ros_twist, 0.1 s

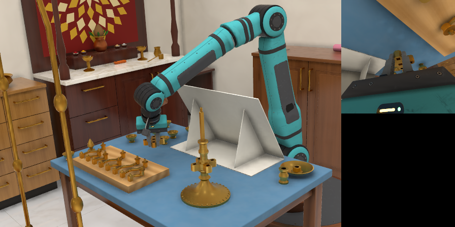R 649 5 69, -11 -40 -91, 96 -27 0, 20. Base. Camera 1002 1486 642, -27 -92 -29, -95 30 -7

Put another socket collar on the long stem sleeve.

twist: {linear: {x: -0.032, y: 0.201, z: 0.145}, angular: {x: -0.01, y: 0.03, z: 0.21}}
gripper: {position: 0.000}
cmd_vel: {linear: {x: 0.000, y: 0.000}, angular: {z: 0.00}}
